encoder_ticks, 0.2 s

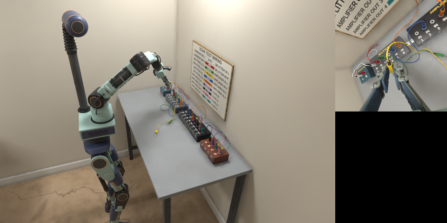R joints 30 47 80 109 -77 49 101, 554 264 275, 45 23 -86, -23 -90 -37, 14. Torso joints 441. Base. Camera 41 -1360 1098, 25 80 -54, 95 -30 0
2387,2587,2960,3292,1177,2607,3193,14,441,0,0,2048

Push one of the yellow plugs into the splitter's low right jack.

2233,2588,2817,3280,966,2606,3309,0,442,0,0,2048
